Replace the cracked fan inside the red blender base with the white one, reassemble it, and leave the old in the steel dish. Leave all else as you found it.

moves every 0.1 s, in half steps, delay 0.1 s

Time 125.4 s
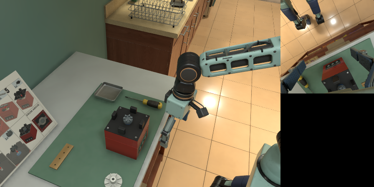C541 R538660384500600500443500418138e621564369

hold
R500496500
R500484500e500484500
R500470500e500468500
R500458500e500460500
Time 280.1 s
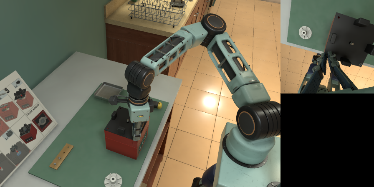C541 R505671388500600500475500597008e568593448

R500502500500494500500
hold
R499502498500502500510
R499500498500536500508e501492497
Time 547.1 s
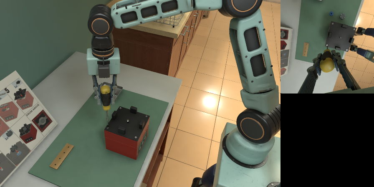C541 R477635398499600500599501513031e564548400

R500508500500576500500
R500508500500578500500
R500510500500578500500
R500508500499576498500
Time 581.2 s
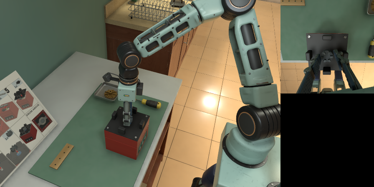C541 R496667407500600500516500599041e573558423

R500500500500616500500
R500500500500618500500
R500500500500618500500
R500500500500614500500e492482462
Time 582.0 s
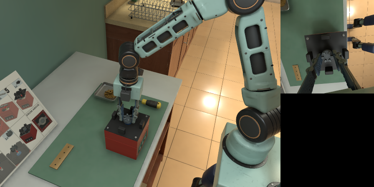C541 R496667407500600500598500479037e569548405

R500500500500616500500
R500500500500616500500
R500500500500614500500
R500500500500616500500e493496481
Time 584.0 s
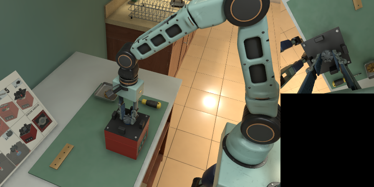C541 R496667407500600500409500540039e563544385

R500500500500386500500
R500500500500384500500
R500500500500382500500
R500500500500384500500
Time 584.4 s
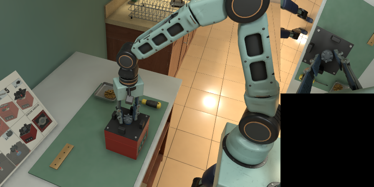C541 R496667407500600500410500456047e564544389

R500500500500386500500
R500500500500384500500e509506529
R500500500500384500500
R501500502500384500500
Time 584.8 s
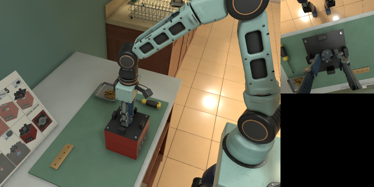C541 R496667407500600500477500403047e566545394

R500500500500384500500
R500500500500384500500
R500500500500386500500
R500502500500386500500
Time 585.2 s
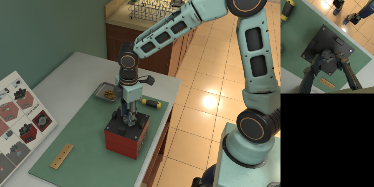C541 R496667407500600500561500421047e568546400

R500502500500384500500e509514539
R500500500500384500500
R500500500500386500500
R500500500500384500500
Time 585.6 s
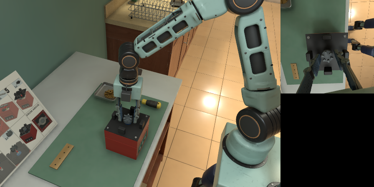C541 R496667407500600500600500497047e569549408

R500500500500384500500
R500500500500386500500e512526547
R500500500500386500500
R500500500500384500500
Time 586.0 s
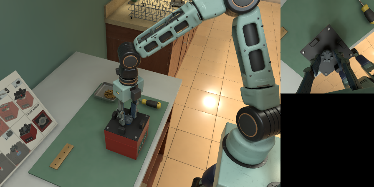C541 R496667407500600500567500575047e571554417

R500500500500400500460
R500500500500482500460
R500502500500570500460
R499500498500610500460
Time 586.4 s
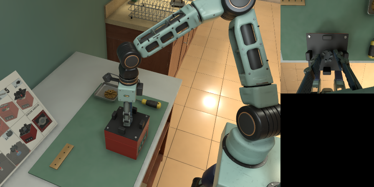C541 R496667407500600500516500599041e573558423

R500500500500616500500
R500500500500616500500
R500500500500616500500
R500500500500616500500e490482463
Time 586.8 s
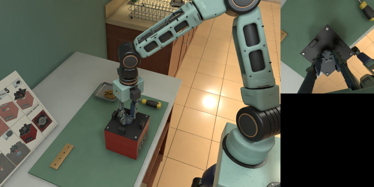C541 R496667407500600500578500562037e571552413

R500500500500616500500
R500500500500614500500
R500500500500616500500
R500500500500616500500
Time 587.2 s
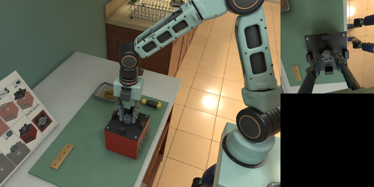C541 R496667407500600500595500468036e569548405

R500500500500616500500
R500500500500616500500
R500500500500614500500
R500500500500616500500e493498481
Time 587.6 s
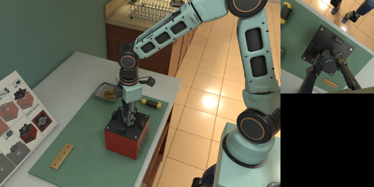C541 R496667407500600500546500411036e567546397

R500500500500616500500
R500500500498616501500
R500500500500614500500
R500500500500616500500
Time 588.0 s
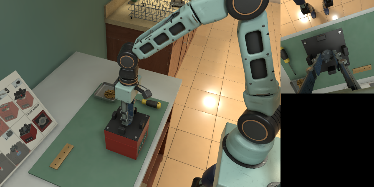C541 R496667407500600500451500413036e565545393

R500500500498616501500
R500500500498618501500
R500500500500616500500
R500500500500614500500
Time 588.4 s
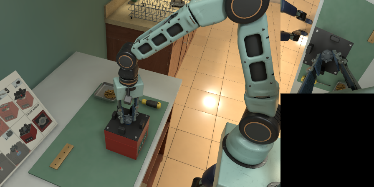C541 R496667407500600500401500483036e563544388

R500500500500608500500
R500500500500568500500
hold
hold
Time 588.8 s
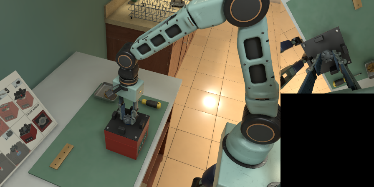C541 R496668407500600500415500552036e562544384

hold
R500500500500452500511
R500500500500402500500e508500520
R500500500500384500500
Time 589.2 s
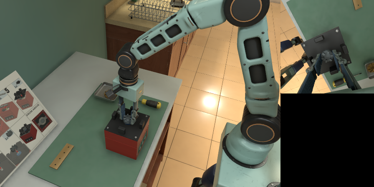C541 R496668407500600500409500541036e562544385

R500502500500384500500
R500502500500384500500
R500500500500384500500
R500500500500384500500
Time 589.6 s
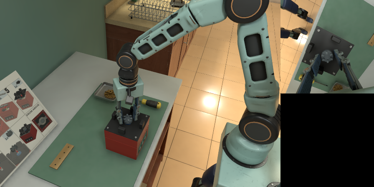C541 R496668407500600500410500456048e564544389

R500500500500386500500
R500500500500386500500e511504528
R500500500500384500500
R500500500500384500500
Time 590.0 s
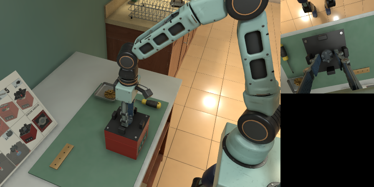C541 R496668407500600500477500403048e565545394

R500500500500384500500
R500500500500384500500
R500500500500384500500
R500500500500386500500e509512535
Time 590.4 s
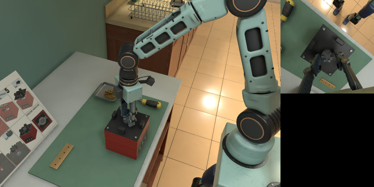C541 R496668407500600500561500421048e567546400

R500500500500384500500
R501500502500384500500
R500500500500384500500
R500500500500384500500
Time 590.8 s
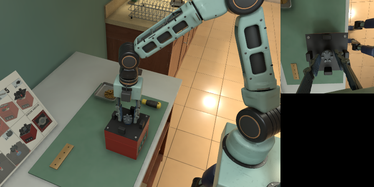C541 R496668407500600500600500496048e569549407

R500500500500386500500e509524546
R500500500500386500500
R500500500500384500500
R500500500500386500500
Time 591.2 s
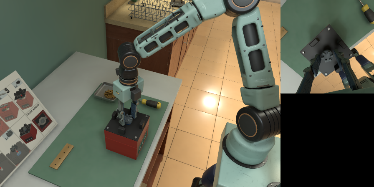C541 R496668407500600500566500575048e572554417

R500502500500402500460
R500502500500482500460
R500500500500568500460
R500500500500610500463
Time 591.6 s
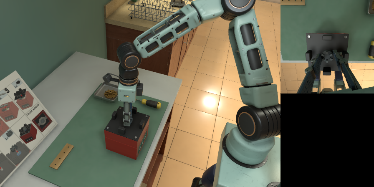C541 R496668407500600500516500599037e573558423

R500500500500616500500
R500500500500616500500
R500500500500618500500e491478461
R500500500500618500500
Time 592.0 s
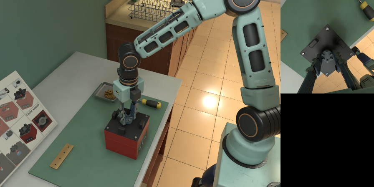C541 R496668407500600500584500554037e571552413

R500500500500614500500
R500500500502616499500
R500500500500616500500
R500500500500616500500
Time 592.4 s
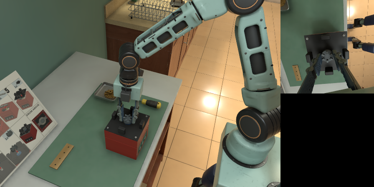C541 R496668407500600500598500479037e569548405

R500500500499616498500
R500500500499614498500
R500500500500616500500
R500500500500618500500e495496481
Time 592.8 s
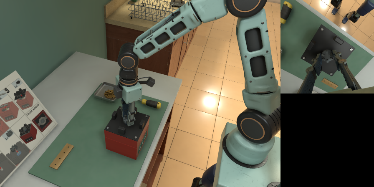C541 R496668407500600500547500412037e566546397

R500500500500616500500
R500500500498616501500
R500500500498616501500
R500500500500616500500
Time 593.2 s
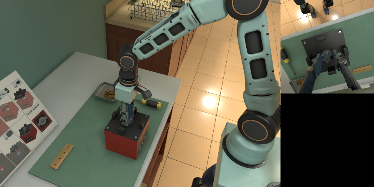C541 R496668407500600500451500413037e565545393

R500500500500616500500
R500500500498616501500
R500500500500616500500
R500500500500616500500
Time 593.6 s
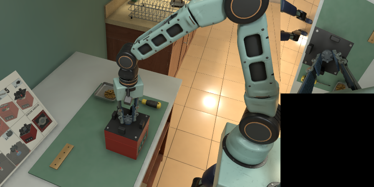C541 R496668407500600500404500472037e563544388

R500500500501606502500
R500500500500568500500
R500500500500524500500
hold
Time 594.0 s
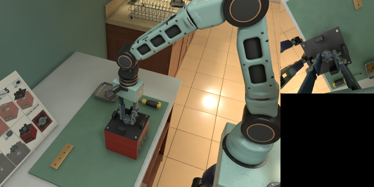C541 R496668407500600500415500552037e562544384

hold
R500500500500454500510e507500512
R500500500500406500500
R500500500500390500500
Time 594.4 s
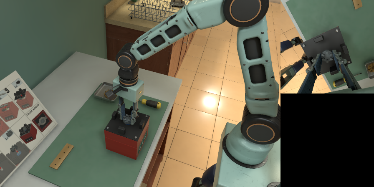C541 R496668407500600500409500542037e562544385

R500500500501390502500
R500500500500390500500
R500500500500392500500
R500500500500392500500
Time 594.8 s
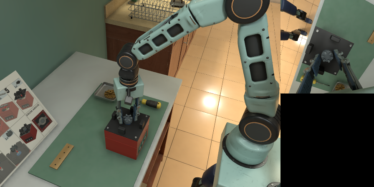C541 R496668407500600500408500461047e564544389

R500500500500392500500e508504525
R500500500500390500500
R501500502500392500500
R500500500500392500500
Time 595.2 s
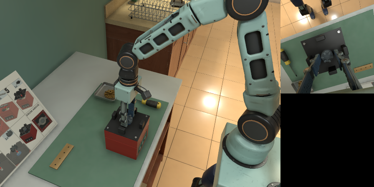C541 R496668407500600500466500406047e565545394

R500500500500392500500
R500500500500390500500
R500500500500392500500e508508531
R500500500500392500500
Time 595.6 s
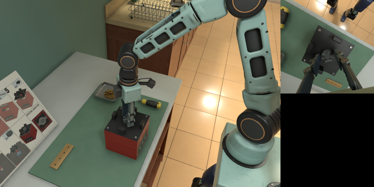C541 R496668407500600500547500412047e567546398

R500500500500392500500
R500500500500392500500
R500500500500390500500
R500500500500392500500e511516539
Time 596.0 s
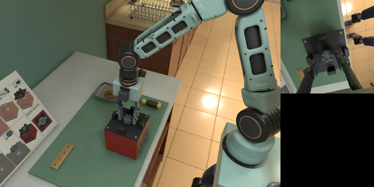C541 R496668407500600500594500465047e569548405

R500500500500392500500
R500500500500392500500
R500500500500390500500
R500502500500392500500
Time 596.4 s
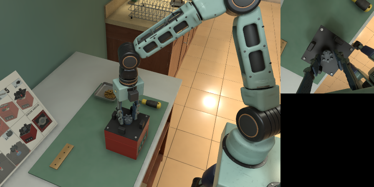C541 R496668407500600500584500554047e571552414

R500502500500408500460
R500500500500486500460
R500500500500570500460
R500500500500610500462
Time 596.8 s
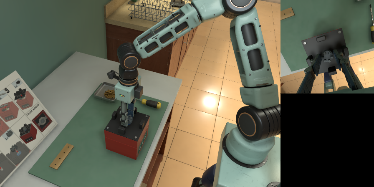C541 R496668407500600500540500592043e572555419

R500500500500618500500e493478460
R500500500500620500500
R500500500500616500500
R500500500500616500500
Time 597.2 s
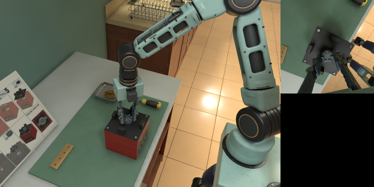C541 R496668407500600500597500523036e570550410

R500500500500618500500
R500500500500618500500
R500500500500616500500
R500500500500616500500
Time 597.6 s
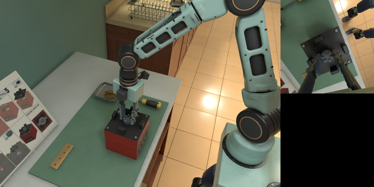C541 R496668407500600500579500439036e568547402

R500500500500618500500
R500500500500618500500e492494480
R500500500500616500500
R500500500500616500500
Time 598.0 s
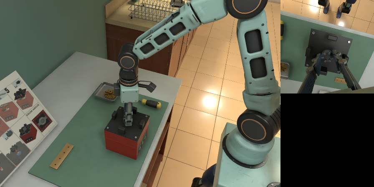C541 R496668407500600500503500400036e566545395

R500500500500616500500
R500500500500616500500
R500500500500618500500
R500500500500618500500
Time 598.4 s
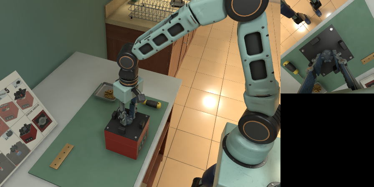C541 R496668407500600500432500427036e564544390

R500500500500614500500
R500500500500592500500
R500500500500568500500
R500500500500556500500
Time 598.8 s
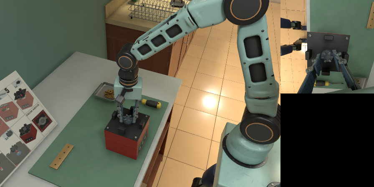C541 R496668407500600500401500510036e562544386

R500500500500552500500
R500500500500542500500e503500501
R500500500500530500500
R500500500500518500500
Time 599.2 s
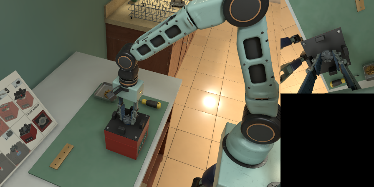C541 R496668407500600500412500547036e562544385

hold
hold
R500500500500520500500
R500500500500540500500
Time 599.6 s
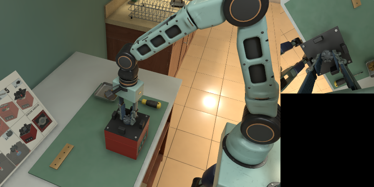C541 R496668407500600500415500553036e562544385

R500500500500546500500
R500500500500542500500
R500500500500528500500
hold
